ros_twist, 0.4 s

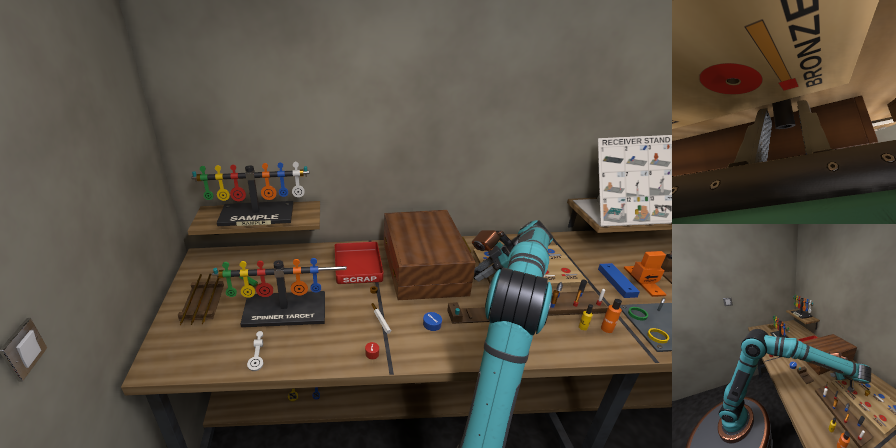R 544 -530 20, 42 57 -71, -81 59 0, 30. Base. Camera -215 454 939, 74 -42 -52, -51 -86 -4

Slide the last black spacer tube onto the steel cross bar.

twist: {linear: {x: 0.002, y: 0.000, z: -0.001}, angular: {x: 0.00, y: 0.00, z: 0.00}}
gripper: {position: 0.000}
cmd_vel: {linear: {x: 0.000, y: 0.000}, angular: {z: 0.000}}
